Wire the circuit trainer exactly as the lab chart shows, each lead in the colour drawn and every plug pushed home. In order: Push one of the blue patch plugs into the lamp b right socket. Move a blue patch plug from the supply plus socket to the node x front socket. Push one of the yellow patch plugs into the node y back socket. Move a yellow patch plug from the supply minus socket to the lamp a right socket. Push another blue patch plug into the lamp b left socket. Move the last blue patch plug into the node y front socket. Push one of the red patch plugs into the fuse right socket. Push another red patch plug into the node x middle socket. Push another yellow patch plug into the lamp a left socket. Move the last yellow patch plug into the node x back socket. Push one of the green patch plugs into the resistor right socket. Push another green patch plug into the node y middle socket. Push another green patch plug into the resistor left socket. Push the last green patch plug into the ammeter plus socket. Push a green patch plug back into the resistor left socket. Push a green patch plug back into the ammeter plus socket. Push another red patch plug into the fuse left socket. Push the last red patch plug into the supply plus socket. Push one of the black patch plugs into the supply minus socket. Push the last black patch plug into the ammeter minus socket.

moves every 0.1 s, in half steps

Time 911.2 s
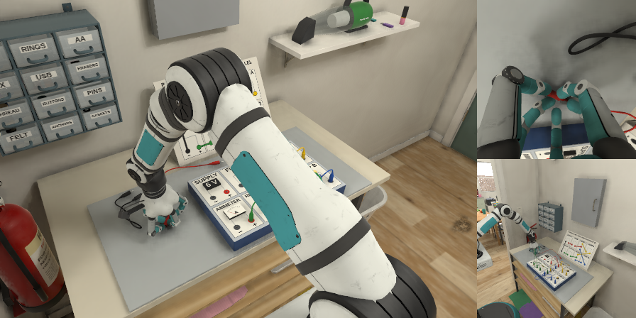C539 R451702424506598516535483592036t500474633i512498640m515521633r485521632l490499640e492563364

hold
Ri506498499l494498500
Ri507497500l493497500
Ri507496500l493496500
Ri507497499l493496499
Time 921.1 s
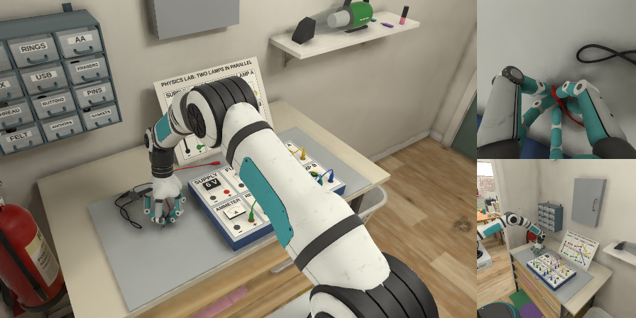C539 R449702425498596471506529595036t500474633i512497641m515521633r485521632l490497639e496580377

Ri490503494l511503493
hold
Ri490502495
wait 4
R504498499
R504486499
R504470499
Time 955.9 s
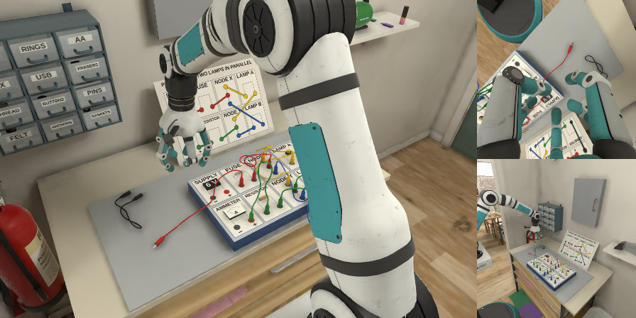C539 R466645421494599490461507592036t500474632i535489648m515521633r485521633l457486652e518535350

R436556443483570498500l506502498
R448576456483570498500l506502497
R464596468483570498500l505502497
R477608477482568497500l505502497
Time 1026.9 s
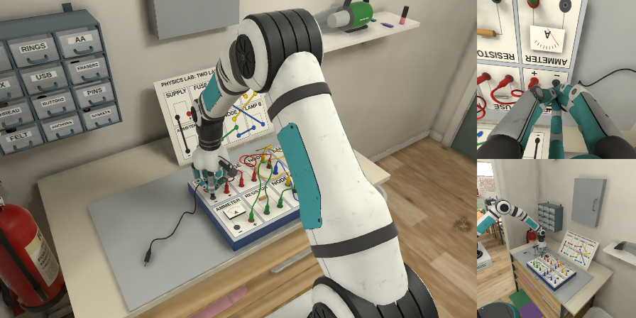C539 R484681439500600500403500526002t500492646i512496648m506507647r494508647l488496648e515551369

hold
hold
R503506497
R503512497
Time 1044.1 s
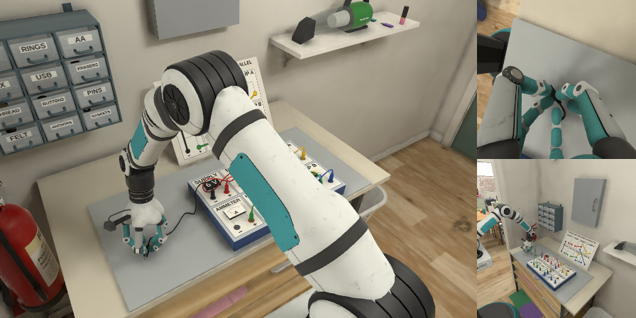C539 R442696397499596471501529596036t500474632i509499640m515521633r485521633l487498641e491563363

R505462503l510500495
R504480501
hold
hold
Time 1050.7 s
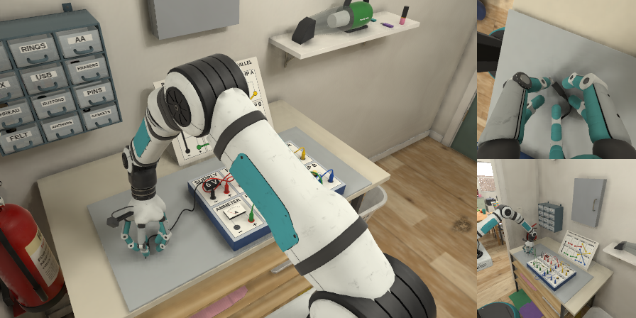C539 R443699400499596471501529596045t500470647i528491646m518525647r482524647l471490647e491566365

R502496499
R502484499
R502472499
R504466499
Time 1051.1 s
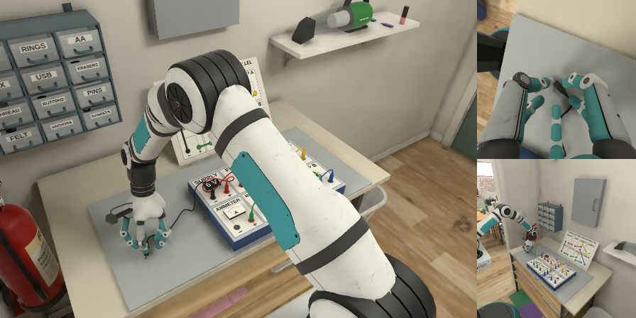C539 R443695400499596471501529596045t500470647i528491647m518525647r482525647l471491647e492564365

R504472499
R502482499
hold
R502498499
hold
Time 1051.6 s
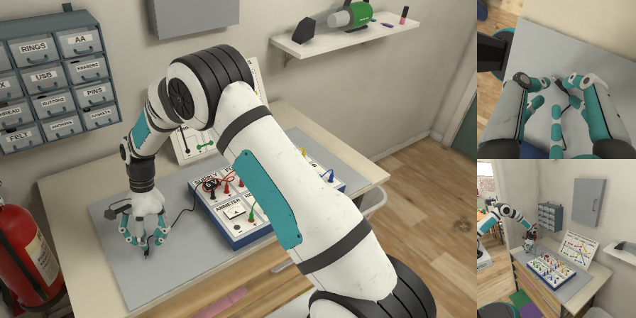C539 R443692400499596471501529596045t500470647i528491647m518525647r482525647l471491647e493562364

Rt500488497i541487504m507509497r494509497l459487504
R500500500500496500500t500492493i584473483m505506493r496507493l416473482
R496502501500492500500t500498490i578475480m502502490r498503490l422475480
R494504502500490500500t500506488m497496488r503496488
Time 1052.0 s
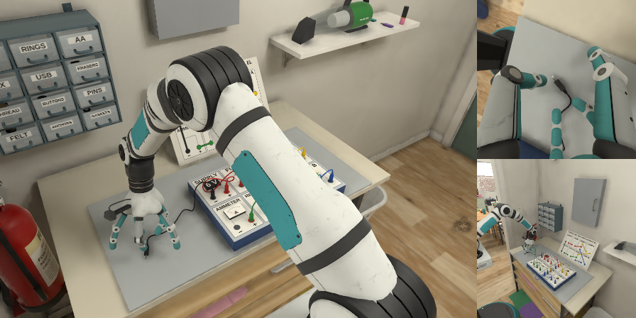C539 R442692400500596471499529596058t500462642i582473648m522530643r479530642l418474648e492563364

R494502502500490500500t500509492m495493492r505493492
R494502502500492500500t500508496m495494496r503495496
R495502504500492500500t500503502i500500501m498498500l501500501
Rt500493505i501500499m498498499r501498499l499500500
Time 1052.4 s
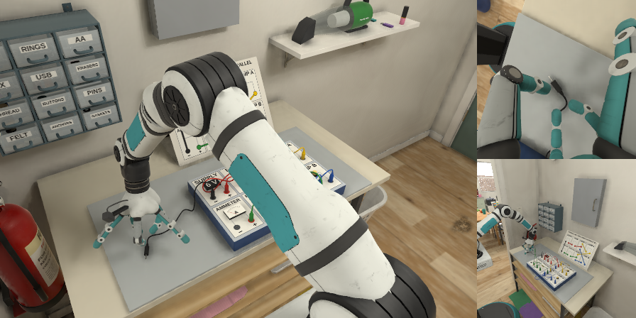C539 R440694401503596471492530595041t500472633i612464629m517523633r483523633l388464629e490565364

Rt500495500r502498500
Rt500501497
Rt500505496m499499500
Rt500505498l499499499
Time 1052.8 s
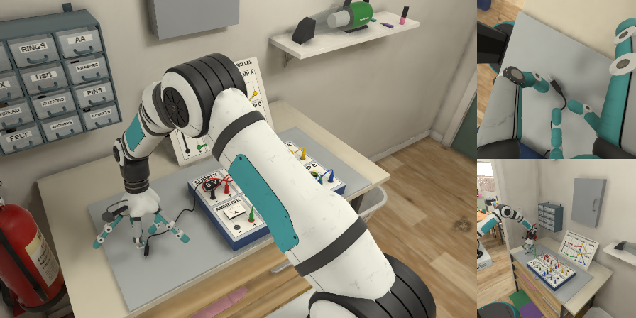C539 R440694401503596471491530595040t500470633i613464629m516522633r484522633l388464631e490565364

Rt500504500
Rt500507497i499500501m496495497r504495497l500499500
Rt500502500i500500501m500500499r500499500l499500499
Rm501501500
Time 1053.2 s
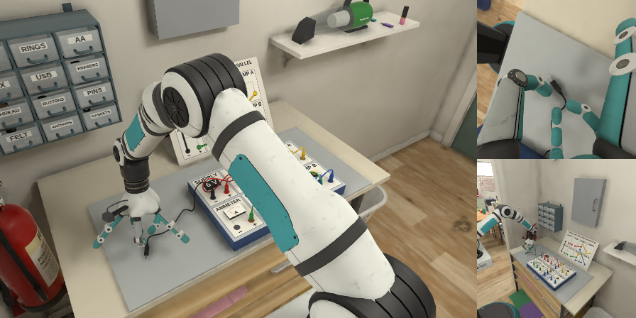C539 R440694401503596471491530595032t500476631i612464629m514519632r486520632l388463630e490565364

Rm502502501r498502501l499500499
Rm501501501
hold
Ri503499496l499499498
Ri498500501l504501503
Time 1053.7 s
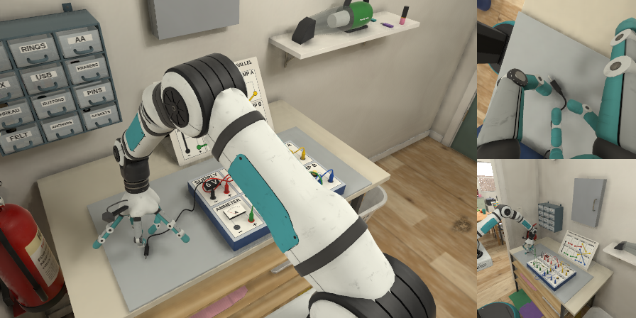C539 R440694401503596471491530595036t500474632i613464629m515521632r485521633l387463629e490565364

Ri485505512l516505512
Ri484505512l516505512
Ri484505511l516506511
Ri483506510l517506509
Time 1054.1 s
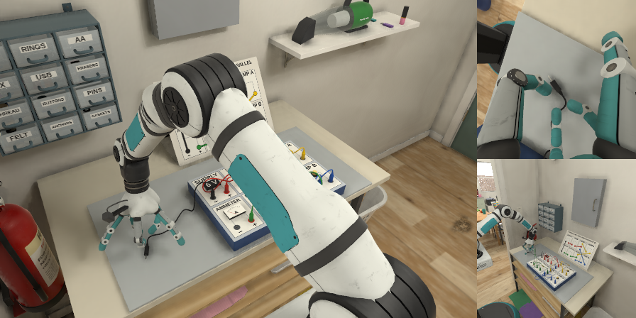C539 R440694401503596471491530595036t500474632i599468640m515521632r485521633l402468640e490565364

Ri482506509l518506508
Ri482506508l518506507
Ri482506506l519506506
Ri481506505l519506505
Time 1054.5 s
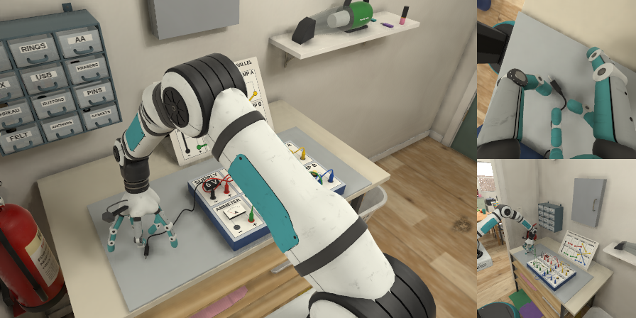C539 R440694401503596471491530595036t500474632i578475649m515521632r485521633l423475649e490565364

Ri481506504l519506503
Ri481506503l519506502
Ri481506501l519506501
Ri484505500l518506499
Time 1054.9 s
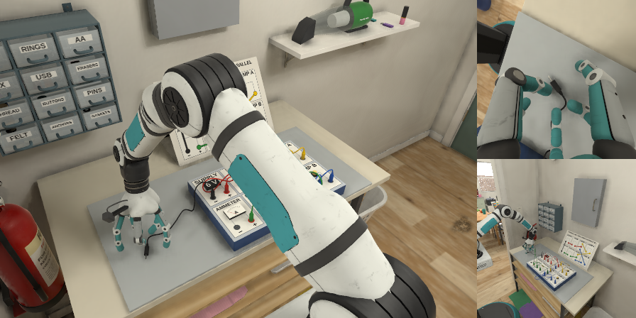C539 R440694401503596471491530595035t500475633i556482654m515521632r485521633l445482653e490565364

Ri488504499l513504499
Ri491503498l509503498
Ri493502498l507502497
Ri494502498l506502497
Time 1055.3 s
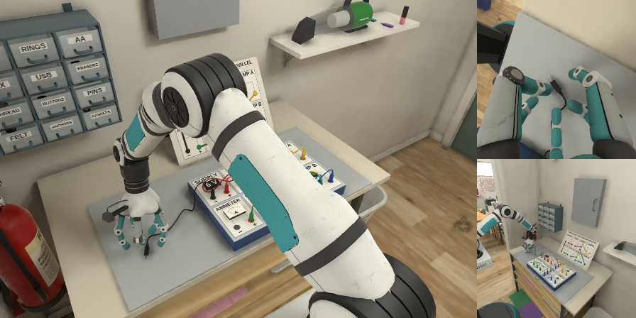C539 R440694401503596471491530595036t500474633i543486652m515521632r485521633l460487651e490565364

Ri494502497l506502497
Ri495502497l505502497
Ri495501497l504501498
Ri496501497
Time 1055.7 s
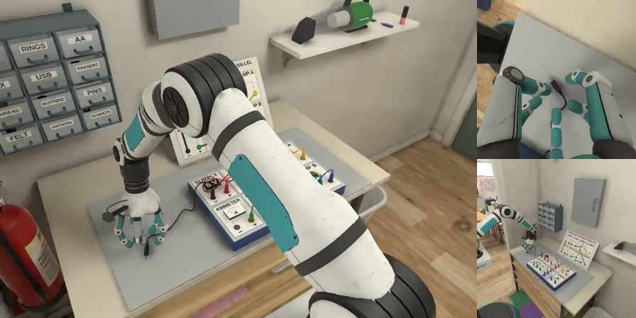C539 R440694401503596471491530595036t500474633i536488648m515521632r485521633l466489647e490565364

Ri497501498
hold
R504504499
R503514497
R503516497501502502500
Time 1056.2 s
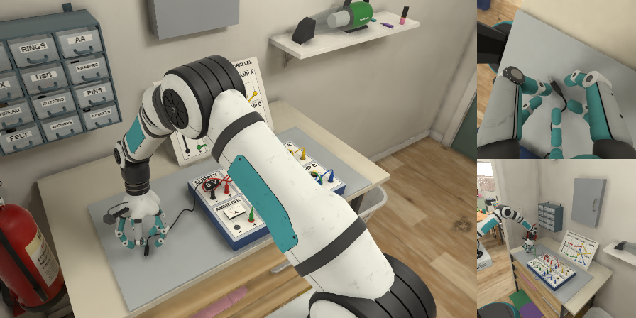C539 R440695401503596471491530595036t500474633i533489647m515521632r485521633l467489647e490566365

R504508499
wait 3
Ri498500500l502501500
hold
Ri496501499l504501499
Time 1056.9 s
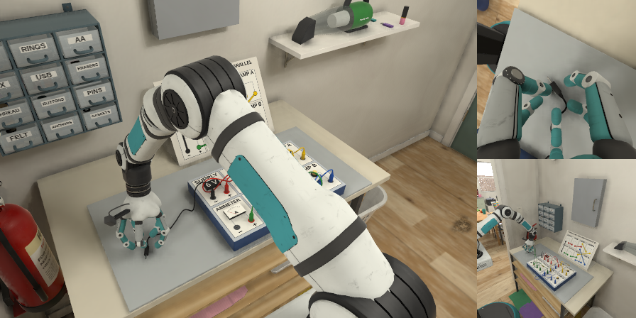C539 R441697401502596471492529595036t500474633i532489647m515521632r485521633l468490647e490566365

Ri496501499l504501499
Ri496502499l504501499
Ri496502499l504501499
Ri496501499l504501499
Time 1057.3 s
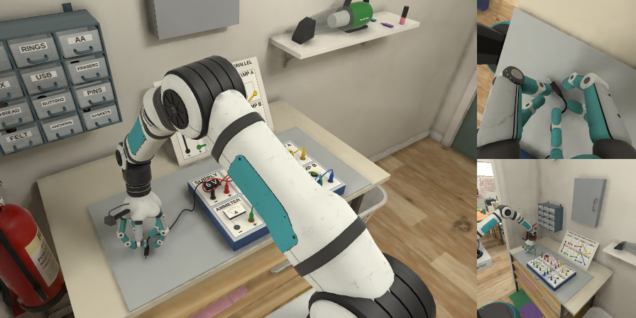C539 R441697401502596471492529595036t500474633i527491645m515521632r485521633l473491646e490566365

Ri496501499l504501499
Ri496501498l504501498
Ri496501498l504501498
Ri496501498l504501498
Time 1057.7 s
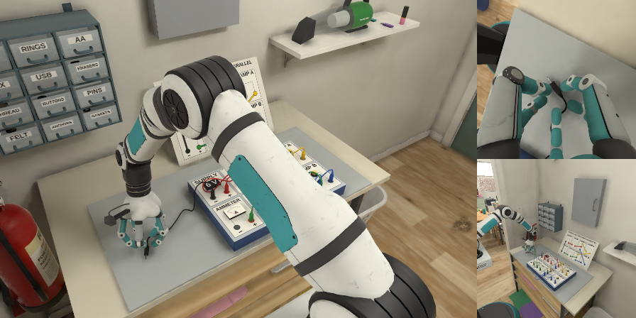C539 R441697401502596471492529595036t500474633i523492643m515521632r485521633l477492644e490566365

Ri496501498l504502498
R502500499
R502508499i497501499l503501499
R502516499i498501499l503501499
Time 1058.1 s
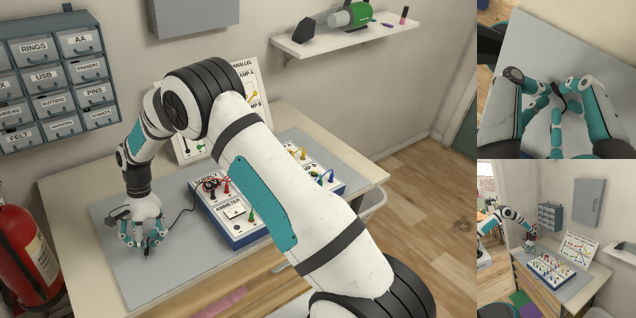C539 R441698401502596471492529595036t500474633i519493642m515521632r485521633l481494642e490567365

R502520499i498501499l503501499
R502518499i498501499l503501499
R502512499l503501499
R502508499i498501500l503501499
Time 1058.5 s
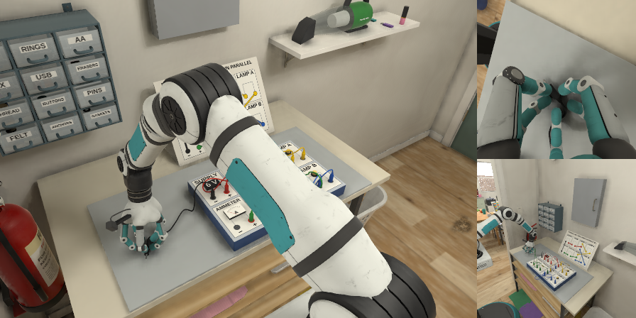C539 R440702401502596471492529595036t500474633i518494641m515521632r485521633l484495641e489570366

Ri498501500l503501499
R504502499l503501499
Ri498501499l503501498
Ri497501499
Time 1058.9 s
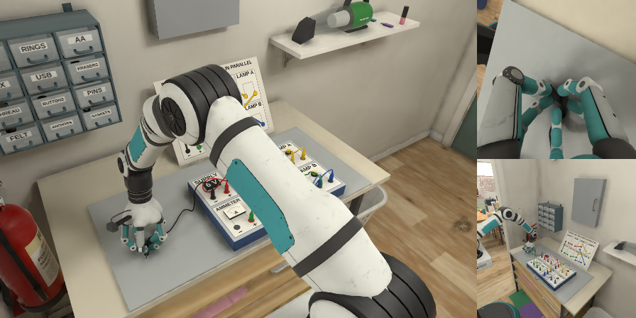C539 R441702401502596471492529595036t500474633i516495641m515521632r485521633l487496640e489570366

R502500499l503501499
Ri498501499l502501499
R502500499i497501499l502501499
Rl503501499
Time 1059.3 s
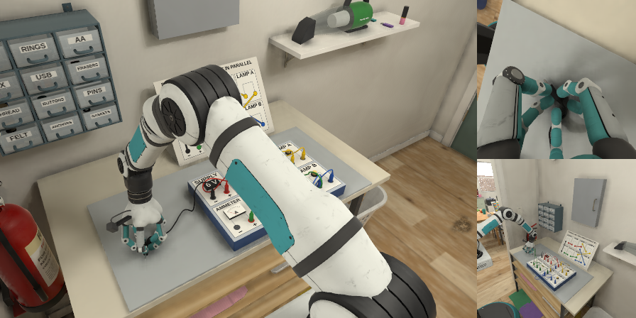C539 R440703401502596471492529595036t500474633i513496640m515521632r485521632l489496639e489570366

R502500499500500500500i497500498
Ri497500498
R504502499
Rl502500499
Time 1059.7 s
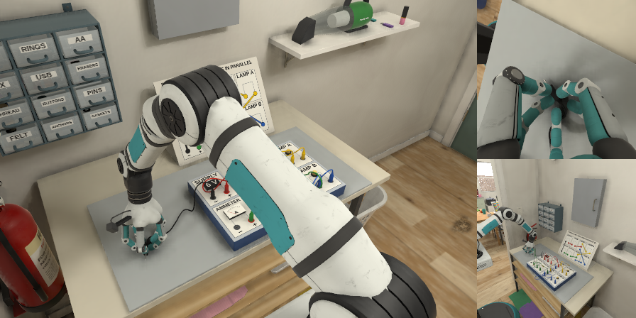C539 R441703401502596471492529595035t500474633i513496639m515521632r485521632l489497639e488571366

hold
Ri499500500
hold
hold
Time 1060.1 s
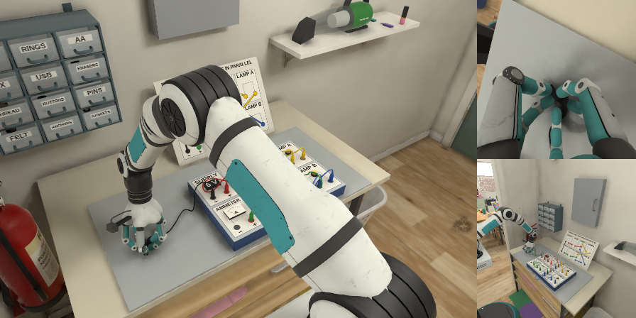C539 R441703401502596471492529595035t500474633i513496640m515521632r485520632l489496639e488571366

hold
R501504498
hold
R504506499
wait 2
Ri492503500l508503499
Ri490504496l511504494
R503506497
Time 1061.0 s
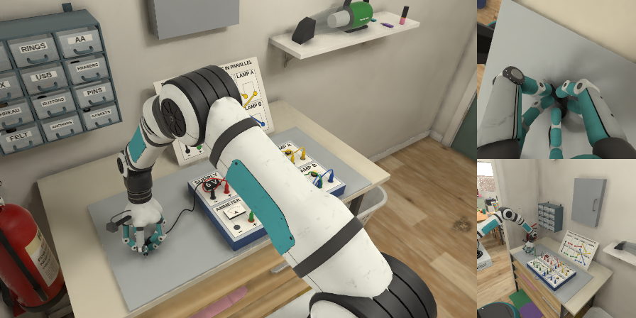C539 R440702401502596471492529595035t500474633i512496641m515521632r485520632l490497641e488571366

Rl511504492
Rl511503493
Rl511502493
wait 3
R504494499
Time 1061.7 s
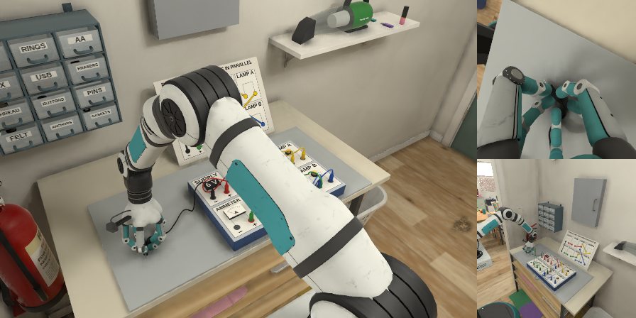C539 R440703401502596471492529595036t500474633i512496641m515521632r484521632l490497640e488571366

R504480499
R504462499
R504452499
R504454499
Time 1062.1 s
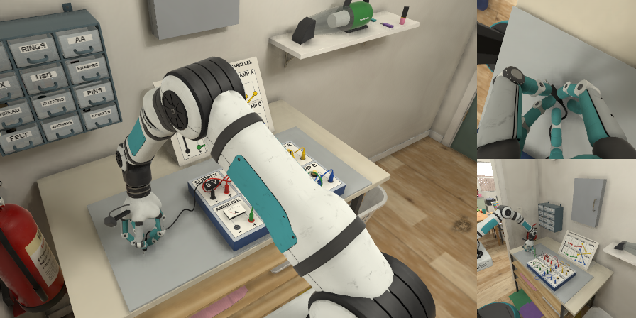C539 R441696401502596471492529595036t500474633i512498641m515521632r485521632l491498639e490566365

R504466499i490500495
R502480501i490500494l509501494
hold
hold
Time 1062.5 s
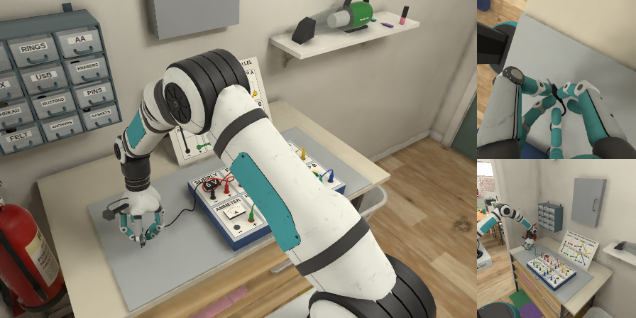C539 R441692401502596471492529595036t500474633i512498641m515521632r485521632l491498639e491563364

hold
R501510498502500499500
R501524498506500500500
R503534497511500501500
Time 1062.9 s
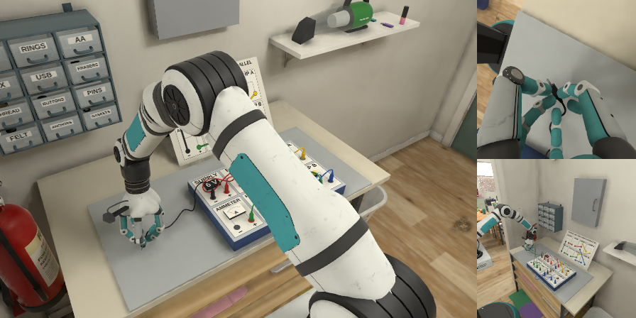C539 R441694401502596473492527596036t500474633i512498641m515521632r485521632l491498639e490564364

R504534499511500501500
R504528499509500502500
R502520499
R501510498502500501500
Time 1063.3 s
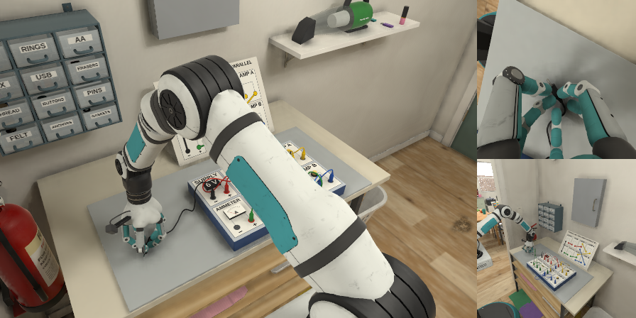C539 R441701401501598479492522597036t500474633i512498641m515521632r485521632l491498639e489566364

hold
R502498499502500499500
hold
hold
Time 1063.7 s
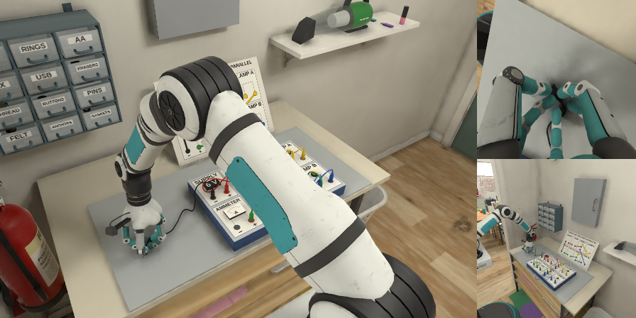C539 R441701401502598479492521597036t500474633i512499641m515521632r485521632l491498639e489566363

Ri507498500l492497501
Ri507497500l492497500
Ri507496500
Ri507496499l492497500
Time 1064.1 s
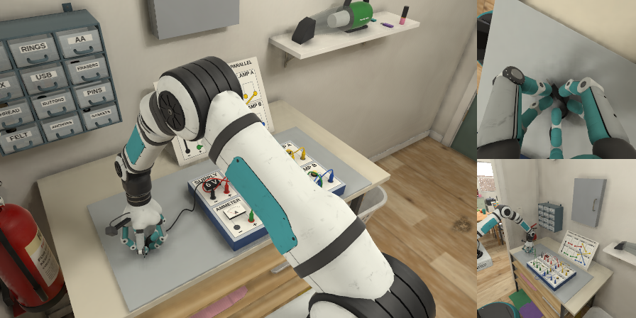C539 R441702401502598479492521598036t500474633i518496641m515521632r485521632l485496639e489566363

Ri511495502l488496504
Ri514495505l485495506
Rl487495506
Ri507497504l491497504
